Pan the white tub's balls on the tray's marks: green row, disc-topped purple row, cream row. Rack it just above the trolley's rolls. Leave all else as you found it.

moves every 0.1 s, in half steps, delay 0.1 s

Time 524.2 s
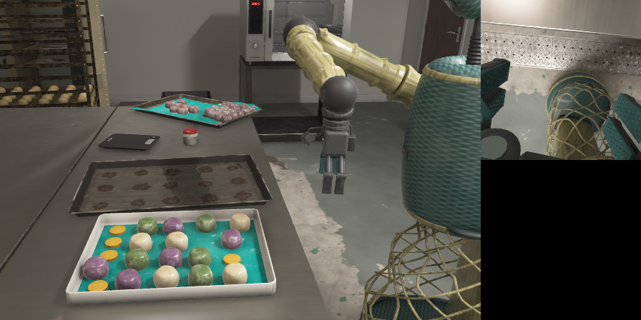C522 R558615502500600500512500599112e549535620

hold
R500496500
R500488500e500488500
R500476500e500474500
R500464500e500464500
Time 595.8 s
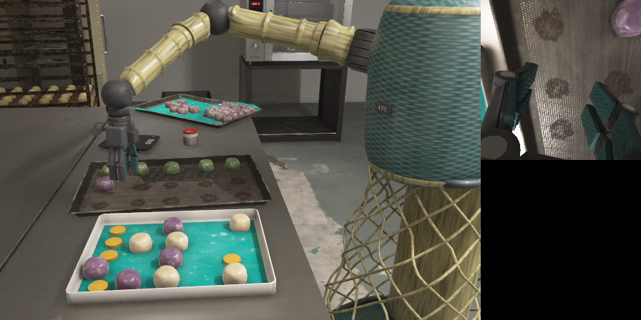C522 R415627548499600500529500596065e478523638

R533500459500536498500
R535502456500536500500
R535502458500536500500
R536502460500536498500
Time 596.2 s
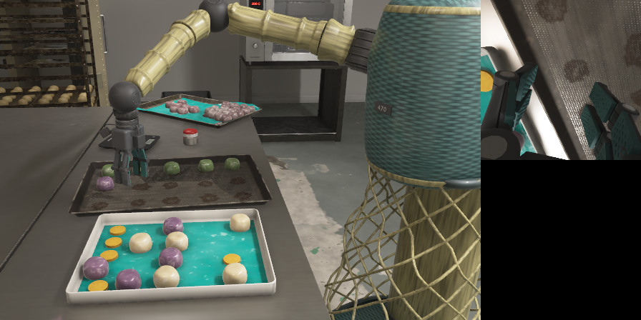C522 R422627540499600500551500586065e478521635

R534502461500536498500
R534502461500536500500
R534502461500534500500
R534502461500534500500
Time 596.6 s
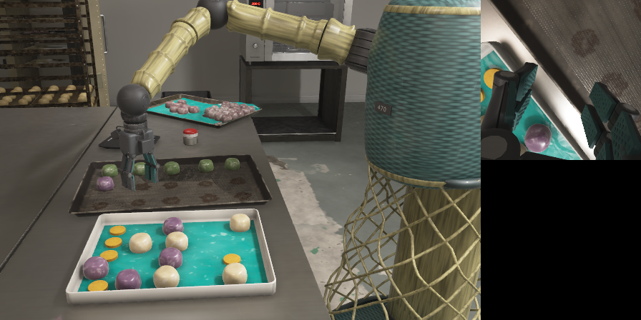C522 R430627531500600500574500567065e477517629

R542504453500528500500
R553506440500520500500
R563506429500512498500
R568506424500508498500
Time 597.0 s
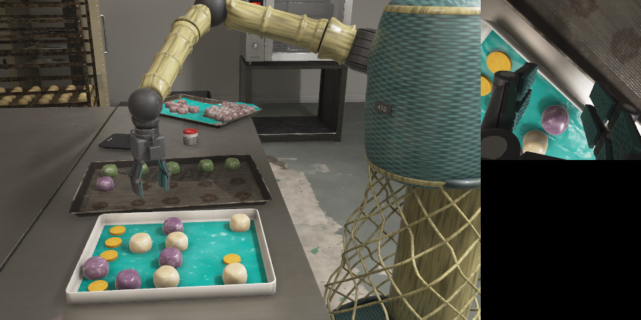C522 R442628519500600500584500554065e476515620

R566510426500506500500
R556516437500504500500e492504451
R535522458
R516524482
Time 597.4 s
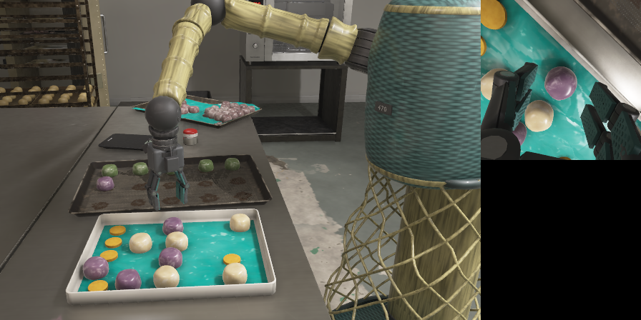C522 R454631507500600500586500551065e474515609

R502516493
R500506498
hold
hold
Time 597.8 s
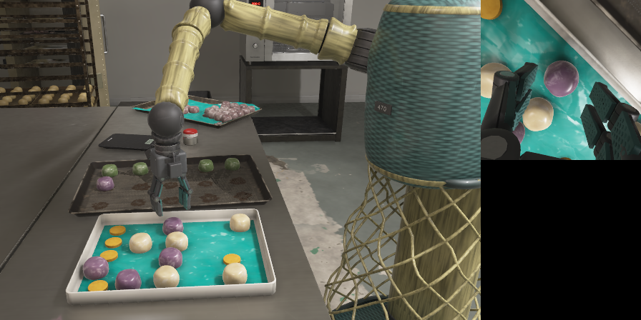C522 R454632506500600500586500551065e474516609

R500512498
R500524498
R501542498
R501554498
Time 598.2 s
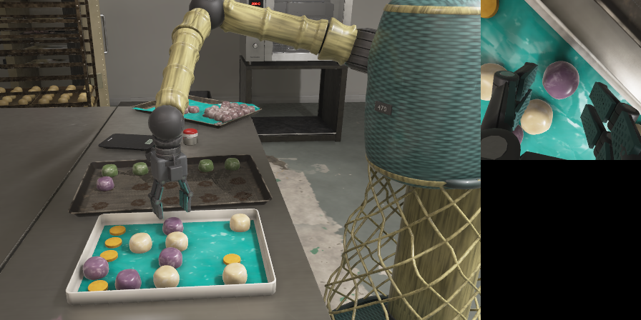C522 R454637506500600500586500551065e473518607

R501552498
R501542498
R499530496
R499520496
